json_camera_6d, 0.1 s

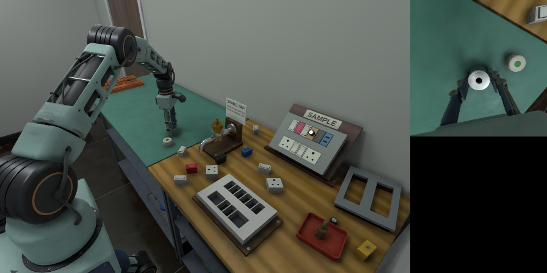R -161 -42 1031, 5 83 56, -20 55 -81, 51. Base. Camera 560, -4 -83 -55
{"arm": {"position": [-0.161, -0.042, 1.031], "rotation": [0.978, 0.071, -0.195, -0.201, 0.555, -0.807], "gripper": 0.051}, "base": [0.000, 0.000, 0.000]}

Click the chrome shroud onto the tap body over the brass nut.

{"arm": {"position": [-0.162, -0.069, 1.014], "rotation": [0.982, 0.062, -0.181, -0.184, 0.557, -0.810], "gripper": 0.042}, "base": [0.000, 0.000, 0.000]}
